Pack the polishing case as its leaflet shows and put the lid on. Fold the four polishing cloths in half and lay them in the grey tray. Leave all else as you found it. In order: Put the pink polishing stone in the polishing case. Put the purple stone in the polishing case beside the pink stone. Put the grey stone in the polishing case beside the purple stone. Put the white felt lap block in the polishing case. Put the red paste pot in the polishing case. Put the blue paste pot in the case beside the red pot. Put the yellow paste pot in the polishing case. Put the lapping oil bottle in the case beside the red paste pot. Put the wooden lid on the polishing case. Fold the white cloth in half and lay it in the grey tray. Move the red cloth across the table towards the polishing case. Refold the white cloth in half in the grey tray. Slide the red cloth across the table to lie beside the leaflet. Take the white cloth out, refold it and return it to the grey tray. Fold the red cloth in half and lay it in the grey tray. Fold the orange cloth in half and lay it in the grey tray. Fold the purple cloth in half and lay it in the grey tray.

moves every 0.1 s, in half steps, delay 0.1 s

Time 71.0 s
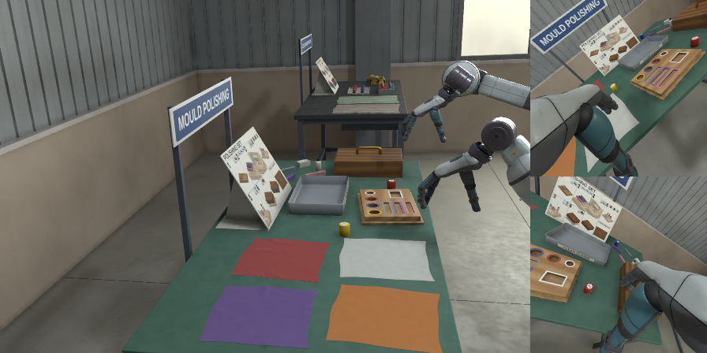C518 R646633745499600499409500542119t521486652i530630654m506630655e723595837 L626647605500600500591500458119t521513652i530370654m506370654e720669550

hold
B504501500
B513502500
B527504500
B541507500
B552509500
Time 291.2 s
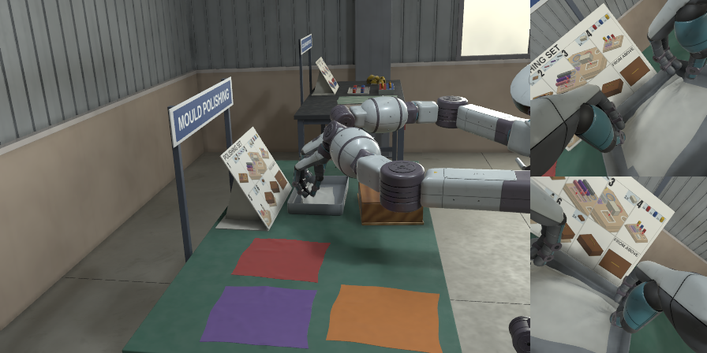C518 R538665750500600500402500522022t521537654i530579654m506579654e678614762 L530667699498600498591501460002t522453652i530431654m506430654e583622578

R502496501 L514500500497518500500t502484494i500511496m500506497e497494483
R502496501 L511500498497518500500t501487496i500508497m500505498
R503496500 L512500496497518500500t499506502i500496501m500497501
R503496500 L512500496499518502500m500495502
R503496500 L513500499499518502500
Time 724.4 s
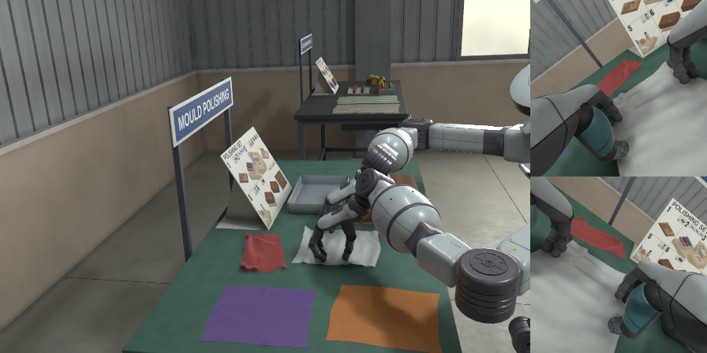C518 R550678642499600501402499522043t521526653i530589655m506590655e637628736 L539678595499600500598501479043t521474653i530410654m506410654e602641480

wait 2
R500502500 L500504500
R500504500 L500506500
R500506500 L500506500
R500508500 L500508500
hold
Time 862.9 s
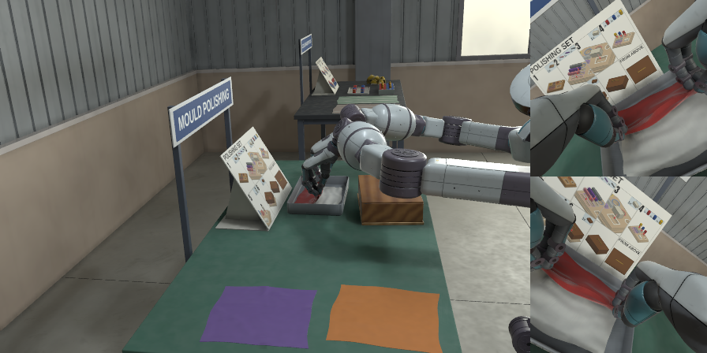C518 R547665745499600500402499522000t522551652i529568654m506566653e684634764 L537666699499600500598501478000t520449654i532442654m506440654e584613578

R522524496 L523524494e497504493
R522522496 L521524495
R521522495 L521522495
R515518496 L517518497
R511516498 L511514498
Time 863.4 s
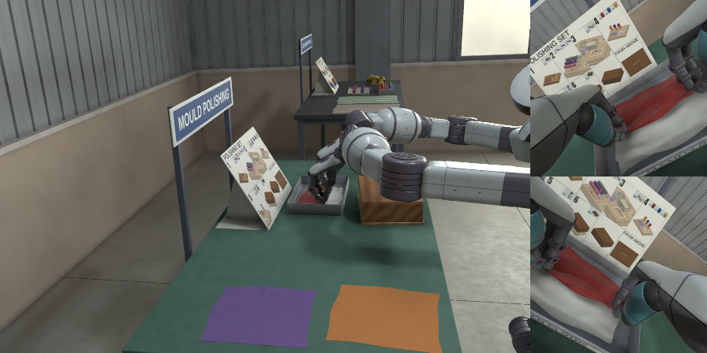C518 R552671744499600500402499522000t522551652i529568654m506566653e690634766 L542671698499600500598501478000t520449654i532442654m506440654e583615576

R508510499 L508510499
hold
hold
R500500500
hold
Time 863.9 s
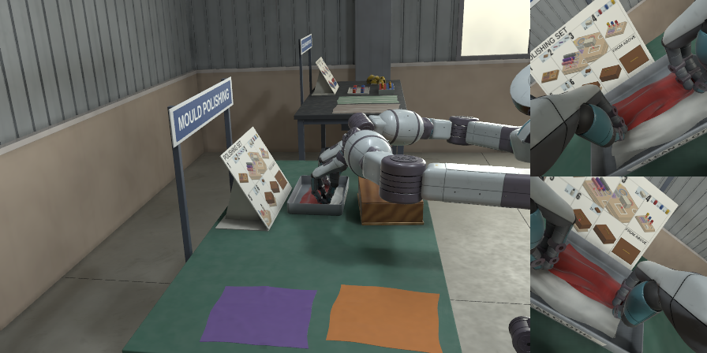C518 R554673743499600500402499522000t522551652i529568654m506566653e691635766 L544674697499600500598501478000t520449654i532442654m506440654e583616576

hold
R501502498t502517493i500487495m501497498 L503502500t503477491i496511495m500506497
R504504498t501507497i500495498m500503500 L504504498t502489495i497501498m500498498
Rt500492500i500507500m500511501 Lt501506499i500488501m500486500
Rt499485502i500512501m500513502 Lt502515500i500484501m500482501
Rt500483502i500513501m500511502 Lt503516501i500483501m500484501
Rt500490502i500507501m500505501 Li499489501
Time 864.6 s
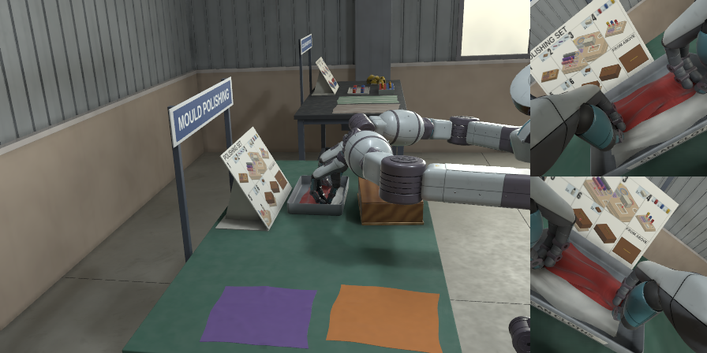C518 R555674743499600500402499522009t522545652i530574654m506575654e692635766 L544674697499600500598501478005t520454652i530431654m506428654e583616575

Rt500497500i500502500 Li500495500m500497500
hold
hold
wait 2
R500494500 L500494500
R499488502 L500488500
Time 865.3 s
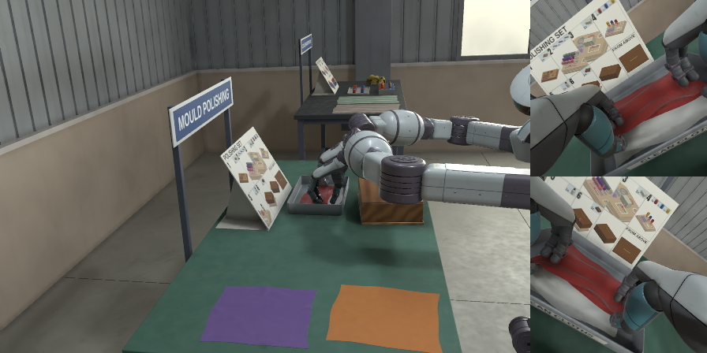C518 R555674743499600500402499522025t521535653i530580655m506580655e692635766 L544674697499600500598501478025t521465653i530420655m506419654e583616576

R499478502 L498480499
R499472502 L497474498
R497464500 L494464498
R496460499 L494458498e502474501
R494458498 L492456497e502472501
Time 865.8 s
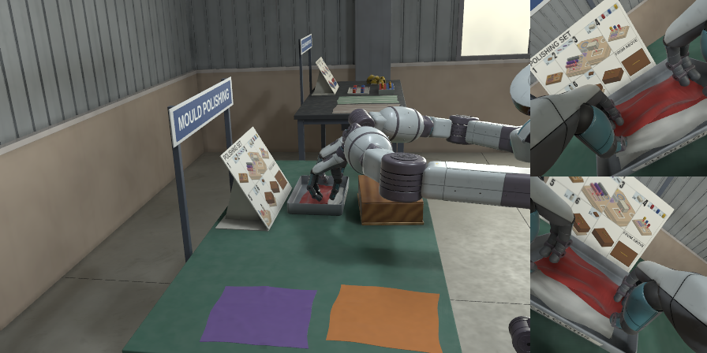C518 R554668743499600500402499522025t521535653i530580655m506580655e691634766 L544669697499600500598501478025t521465653i530420655m506419654e583614575

R492456497 L492456494e501474498
R490456498 L490456493e501480496
R489458495 L490458493e501480498
R491464496 L489464495e502480497
R492468497 L491468496
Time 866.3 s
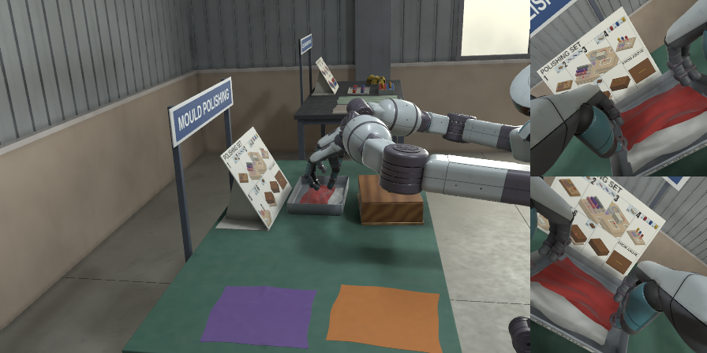C518 R552658743499600500402499522025t521535653i530580655m506580655e687631765 L542658696499600500598501478025t521465653i530420655m506419654e583608574

R494478498 L495476497
R494484498 L497484498
hold
R500496500
hold
